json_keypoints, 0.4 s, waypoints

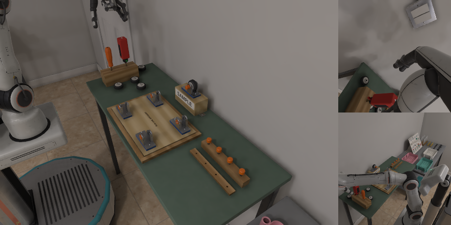R 585 222 285, 2 -44 -90, 99 -8 7, 136, tips 22 -12 176, 33 144 178, 9 147 178, -14 57 93, -31 55 85. Base. Camera 202 -1009 665, 39 68 -62, 85 -52 -3
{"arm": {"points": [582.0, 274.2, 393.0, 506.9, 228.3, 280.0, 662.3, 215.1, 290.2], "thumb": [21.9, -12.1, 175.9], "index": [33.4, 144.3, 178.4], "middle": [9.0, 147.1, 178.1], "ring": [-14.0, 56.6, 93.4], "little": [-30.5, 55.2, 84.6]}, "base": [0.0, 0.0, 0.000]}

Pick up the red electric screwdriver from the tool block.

{"arm": {"points": [591.8, 246.2, 401.8, 533.0, 218.8, 285.1, 643.4, 181.7, 296.9], "thumb": [21.2, 9.7, 176.8], "index": [33.4, 123.5, 178.4], "middle": [8.9, 126.3, 178.1], "ring": [-14.1, 57.1, 93.3], "little": [-29.6, 55.2, 83.9]}}
